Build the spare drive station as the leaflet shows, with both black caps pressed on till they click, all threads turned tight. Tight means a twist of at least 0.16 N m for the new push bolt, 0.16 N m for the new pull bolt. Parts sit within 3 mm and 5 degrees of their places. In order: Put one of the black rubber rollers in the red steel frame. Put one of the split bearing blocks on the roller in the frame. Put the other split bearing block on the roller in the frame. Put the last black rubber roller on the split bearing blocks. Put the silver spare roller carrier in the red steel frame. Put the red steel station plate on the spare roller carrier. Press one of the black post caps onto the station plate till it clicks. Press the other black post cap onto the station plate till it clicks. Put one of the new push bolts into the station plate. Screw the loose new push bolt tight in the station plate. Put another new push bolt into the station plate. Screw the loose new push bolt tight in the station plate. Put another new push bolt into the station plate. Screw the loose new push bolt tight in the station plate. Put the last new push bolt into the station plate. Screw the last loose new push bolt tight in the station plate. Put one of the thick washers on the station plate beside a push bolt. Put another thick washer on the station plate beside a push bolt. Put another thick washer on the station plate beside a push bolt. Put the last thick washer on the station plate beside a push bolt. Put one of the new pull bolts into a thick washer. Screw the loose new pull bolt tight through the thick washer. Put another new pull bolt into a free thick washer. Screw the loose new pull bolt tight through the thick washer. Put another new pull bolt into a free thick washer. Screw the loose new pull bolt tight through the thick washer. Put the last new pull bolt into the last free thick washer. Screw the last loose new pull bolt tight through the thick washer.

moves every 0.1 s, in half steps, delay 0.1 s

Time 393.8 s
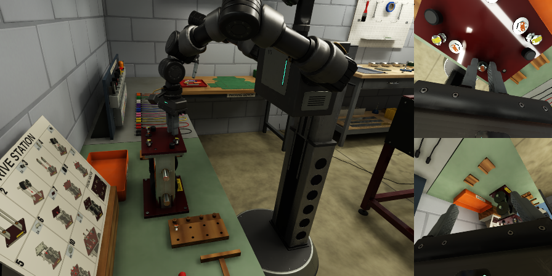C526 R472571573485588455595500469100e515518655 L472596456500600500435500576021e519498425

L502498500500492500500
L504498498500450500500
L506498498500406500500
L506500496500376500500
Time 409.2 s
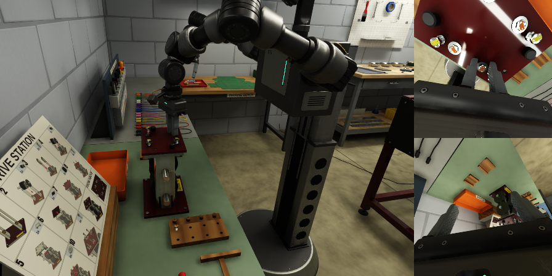C526 R472571573485588455595500469100e515518655 L472596456500600500438500578020e519499424

L504500498500450500500
L506500496500406500500
L506500496500376500500
L506500496500368500500e499524478
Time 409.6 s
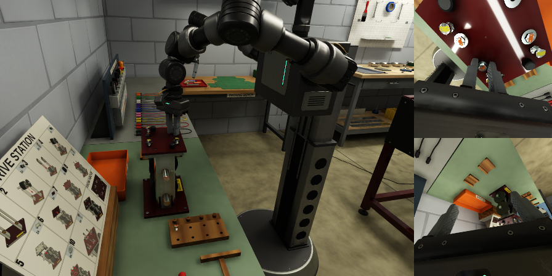C526 R472571573485588455595500469100e515518655 L473596456500600500413500549020e519501423

L506502498500366500500
L506500500500368500500
L506500502500368500500e498522486
L504500504500366500500e500504496
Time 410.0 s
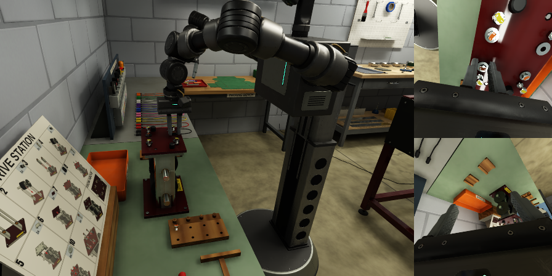C526 R472571573485588455595500469100e515518655 L474596456500600500406500465020e518506418

L504500504500366500500e500500500
L504500506500376500500e500494504
L504500504500416500500
L502500502500460500486
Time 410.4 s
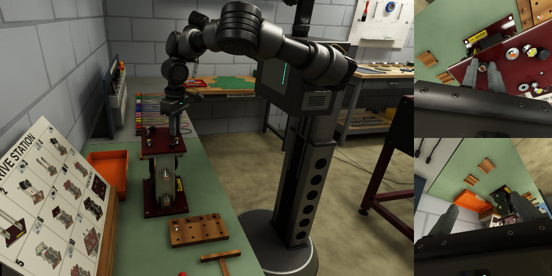C526 R472571573485588455595500469100e515518655 L474596456500600500456500410020e518507418

hold
hold
hold
hold
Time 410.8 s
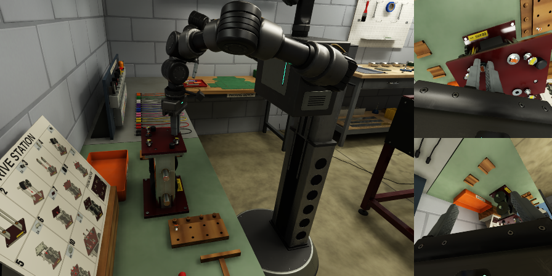C526 R472571573485588455595500469100e515518655 L475596457500600500472500404012e518507418

hold
L500500498500550500500
L498500496500600500500e506478508
L496500496500634500500
L496500496500636500500e505470518
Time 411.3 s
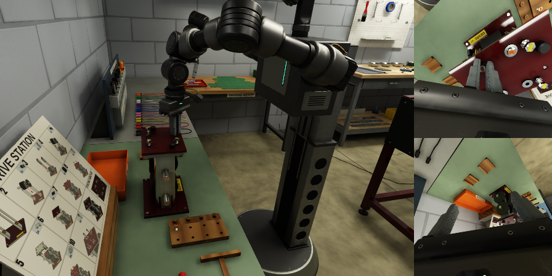C526 R472571573485588455595500469100e515518655 L474596456500600500436500423012e519505419

L494500498500636500500
L494500500500638500500
L494500502500634500500
L496500502500636500500e500490512
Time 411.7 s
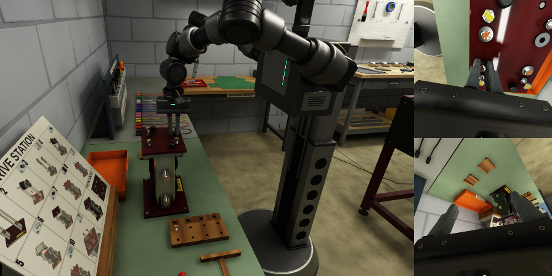C526 R472571573485588455595500469100e515518655 L473596456500600500401500490012e519500422

L496500504500636500500e498500506
L498500504500628500500e496504504
L498502504500586500500
L500500502500542500500
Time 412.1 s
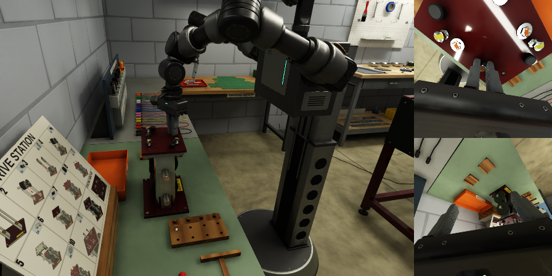C526 R472571573485588455595500469100e515518655 L472596456500600500435500576013e519499424

hold
hold
hold
L502500500500486500510
L502500500500472500504
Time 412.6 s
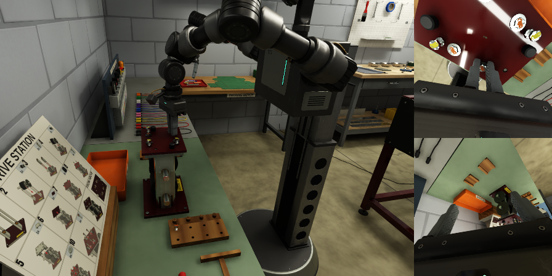C526 R472571573485588455595500469100e515518655 L472596456500600500442500581013e519499424

L502500500500474500500
hold
hold
hold
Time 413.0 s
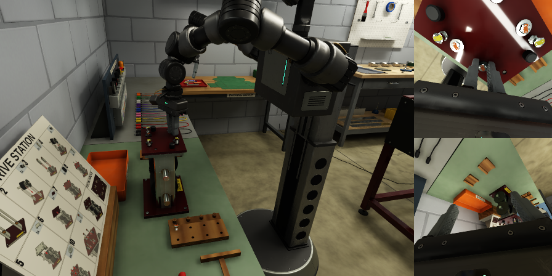C526 R472571573485588455595500469100e515518655 L472596456500600500431500573017e519500423

hold
hold
L500474498
L502450494500496500500
L511436470500488500500
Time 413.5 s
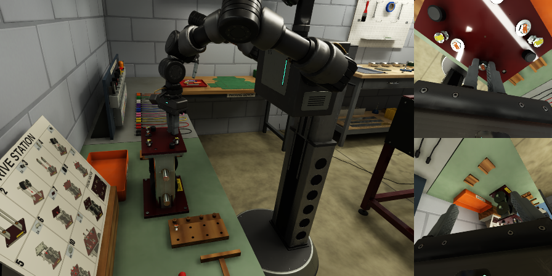C526 R472571573485588455595500469100e515518655 L472595456500600500431500573017e519499423

L522446441500478500509
L533466401500466500500
L542488373500458500500
L541518361500452500500e556512400
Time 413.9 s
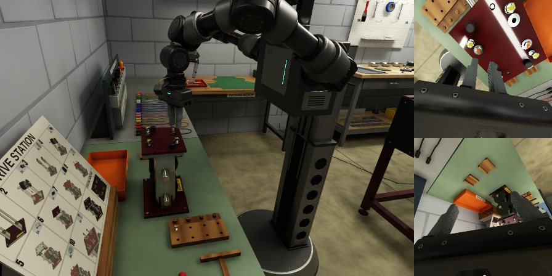C526 R472571574485588455595500469100e515518655 L477585444500600500420500560026e526493415

L535542365500448500500e547540402
L520574381500448500500e529570415
L510598394500446498500
L497618414500446498500
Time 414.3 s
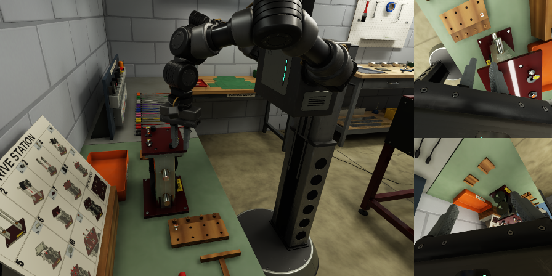C526 R472571573485588455595500469100e515518655 L482592421500600500406499535026e535500396

L490628430500448500500e491602468
L490638446498450502500e487612478
L491640458498454502500
L493640472498458502500
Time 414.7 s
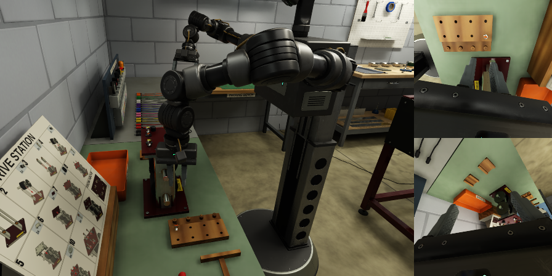C526 R472571573485588455595500469100e515518655 L481619406500600500400500497026e534519389

L495632482500466500500
L496608494500478500500
L498578500
L500542502
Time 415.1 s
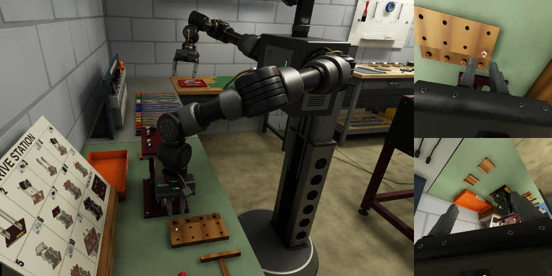C526 R472571573485588455595500469100e515518655 L480642402501600500403501477026e531538390

L500516502
hold
hold
hold
hold
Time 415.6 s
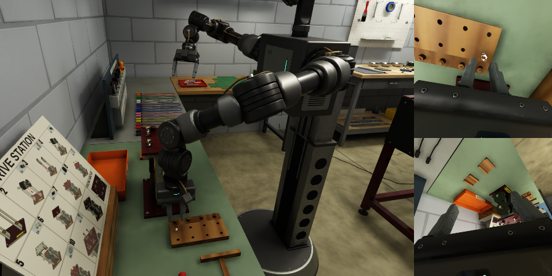C526 R472571573485588455595500469100e515518655 L480646403500600500403500477026e530542391

L500514500
L500528500500500502500
L500536500
L500528500
L500516500
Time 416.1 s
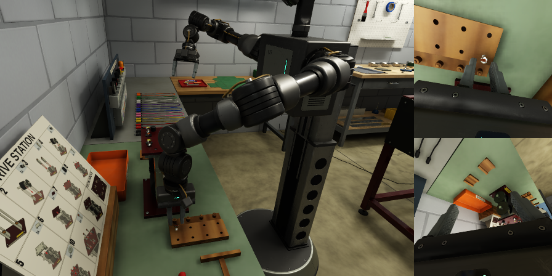C526 R472571573485588455595500469100e515518655 L480650403500600500403500477026e530545392

L500506500
hold
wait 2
L500500500500500500474
hold
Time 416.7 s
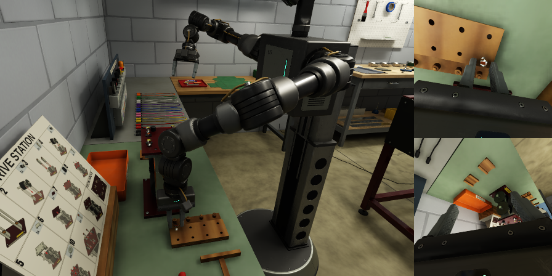C526 R472571573485588455595500469100e515518655 L480652403500600500403500477026e529546392

hold
hold
hold
hold
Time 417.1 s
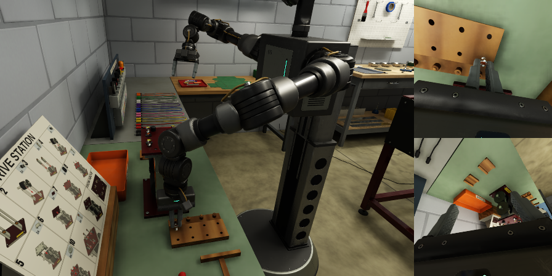C526 R472571573485588455595500469100e515518655 L480652403500600500403500477012e529546392

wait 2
L502482500
L502460500e500466492
L500428500
L500406502500498500500
L500384506500490498500
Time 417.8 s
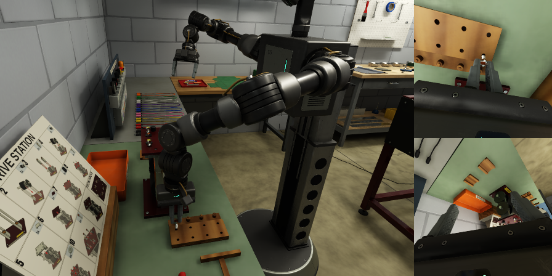C526 R472571573485588455595500469100e515518655 L480646403499600500403499477012e530541391

L498372512500480498500
L493368522500472498500
L491368532500468500500e504424508
L488374544500464498500e497424520
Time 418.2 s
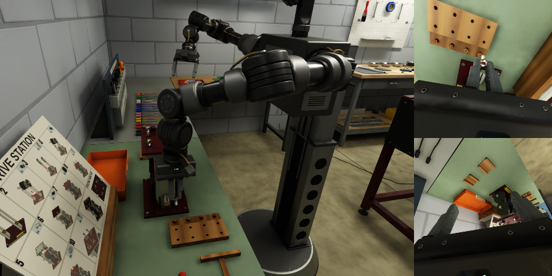C526 R472571573485588455595500469100e515518655 L479622405499600500406499466012e533527388

L480376553500462500500e489412538
L468386563500460498500e478416557
L454396570500460500500e467420575
L439414578502460498500e457438593
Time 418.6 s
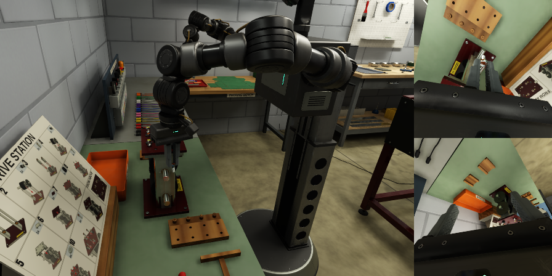C526 R472571573485588455595500469100e515518655 L477601412499600500415499447012e531511395

L427428582500462500500e450452608
L419446583500466500500e442476622
L421462581500470500500e444496622
L438490564500476500500
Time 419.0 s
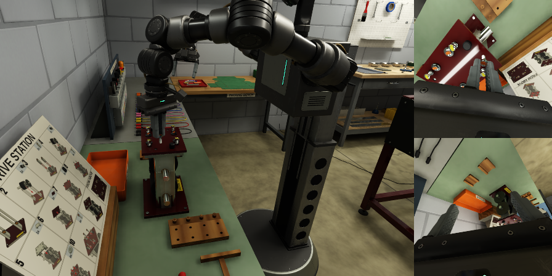C526 R472571573485588455595500469100e515518655 L463584429500600500433500425012e522502414

L459516541500484502500
L479538517500492502500
L492544504
L500534498
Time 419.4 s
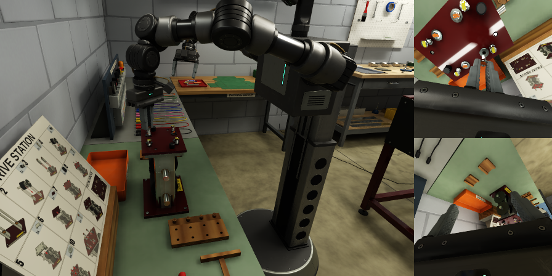C526 R472571574485588455595500469100e515518655 L454585439500600500443500418012e515506428

hold
hold
hold
hold
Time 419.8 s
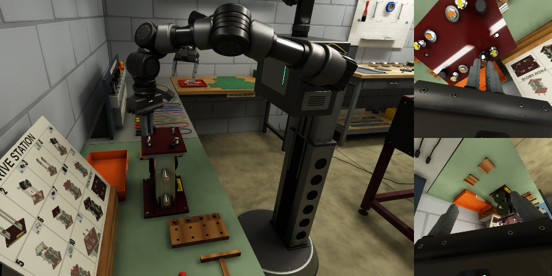C526 R472571573485588455595500469100e515518655 L454589439500600500443500418012e514508427

L500504496
L498508496500500498500
L498510498
L500510502
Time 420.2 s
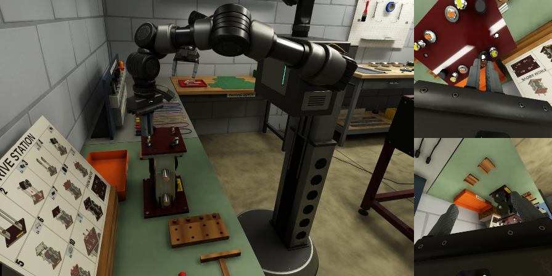C526 R472571573485588455595500469100e515518655 L454590439500600500443500418012e514509428

L502510502
L502510500
hold
hold
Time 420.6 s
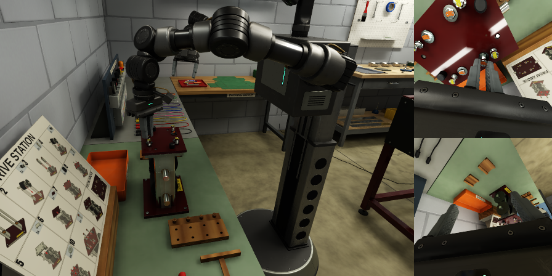C526 R472571573485588455595500469100e515518655 L454592439501600500443500418012e514510428

L500500500
hold
hold
L500504500500488500500
L500506498500474500500
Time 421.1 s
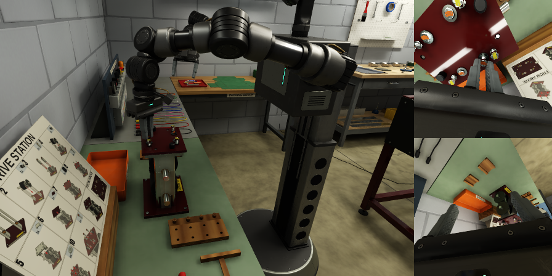C526 R472571573485588455595500469100e515518655 L454592439500600500443500418012e514510428

L500510498500458500500
L500512496500450500500
L500512498500452500500e500508496
L500508498500464500500e500498502
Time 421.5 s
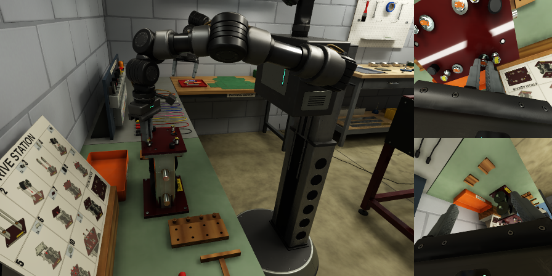C526 R472571573485588455595500469100e515518655 L453594438500600500464500407012e513513427

L500504498500480500500
hold
hold
hold
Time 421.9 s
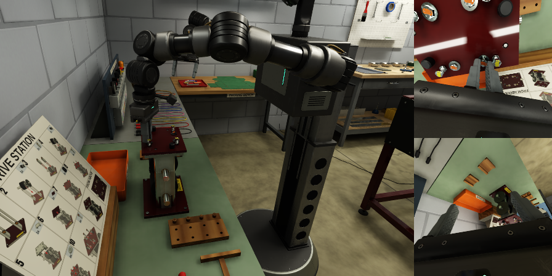C526 R472571573485588455595500469100e515518655 L453595438500600500480500402012e513513427

L502500502500542500500
L502500504500584500500
L504500504500612500500
L504500504500614500500
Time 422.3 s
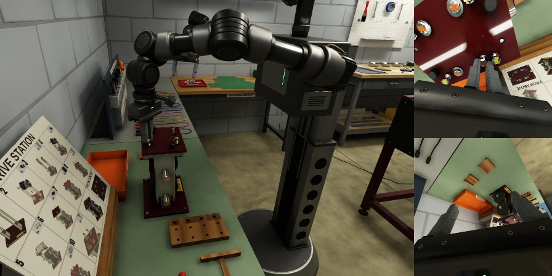C526 R472571573485588455595500469100e515518655 L454595438500600500449500414012e514511427

L506500504500614500500e504488498
L506500502500614500500
L506500502500616500500e502498494
L506500500500614500500e502500494
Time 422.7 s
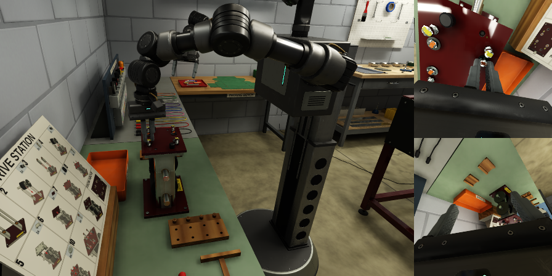C526 R472571573485588455595500469100e515518655 L454595439500600500407500464012e514509427

L506500500500614500500e502504490
L506500498500614500500
L506500496500614500500e504498490
L506500496500608500510e502502492
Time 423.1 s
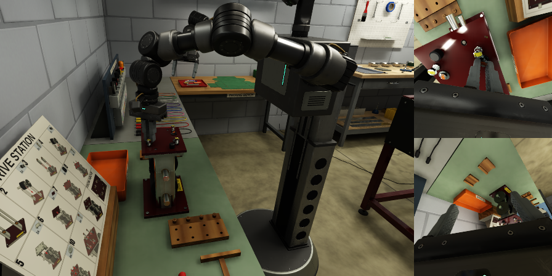C526 R472571573485588455595500469100e515518655 L455595439500600500411500546012e515508426

L504500498500574500508
hold
hold
L500498498500492500500
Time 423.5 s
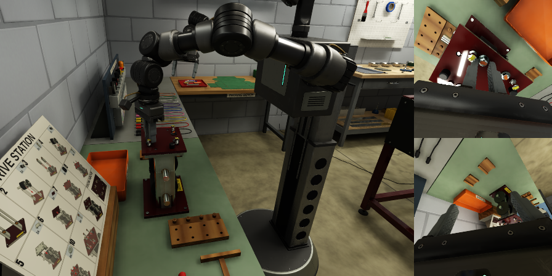C526 R472571573485588455595500469100e515518655 L456595439500600500438500579020e515508425

L498498500500450500500
L496498502500406500500
L496498502500376500500
L494498502500368500500e494516504
